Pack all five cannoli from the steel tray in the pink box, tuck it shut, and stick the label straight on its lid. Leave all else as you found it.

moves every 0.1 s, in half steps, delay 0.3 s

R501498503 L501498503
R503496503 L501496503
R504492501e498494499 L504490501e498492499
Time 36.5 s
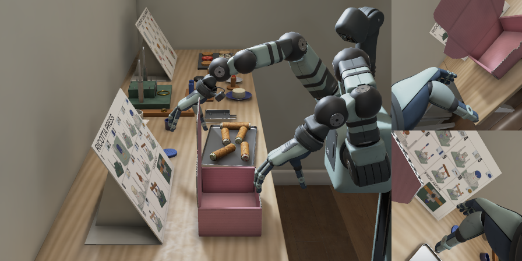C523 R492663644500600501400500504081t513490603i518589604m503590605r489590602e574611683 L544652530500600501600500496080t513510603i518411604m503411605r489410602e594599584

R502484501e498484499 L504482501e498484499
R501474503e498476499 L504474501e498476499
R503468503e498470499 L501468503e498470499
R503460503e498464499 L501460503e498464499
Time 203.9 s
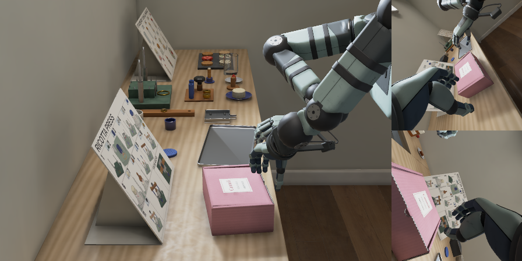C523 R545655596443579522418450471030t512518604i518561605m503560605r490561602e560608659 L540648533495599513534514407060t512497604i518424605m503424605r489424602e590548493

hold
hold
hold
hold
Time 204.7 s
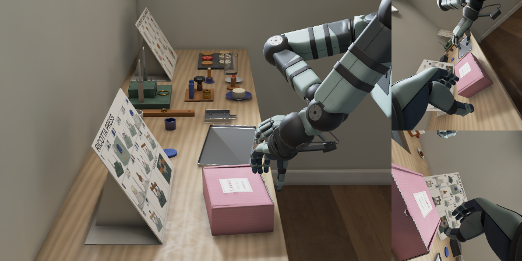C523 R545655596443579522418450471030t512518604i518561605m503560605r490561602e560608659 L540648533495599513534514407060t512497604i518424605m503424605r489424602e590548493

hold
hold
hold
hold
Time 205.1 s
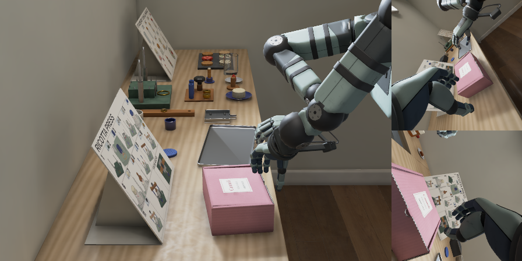C523 R545655596444579522418450471030t512518604i518561605m503560605r490561602e560608659 L540648533495599513534514407060t512497604i518424605m503424605r489424602e590548493

done
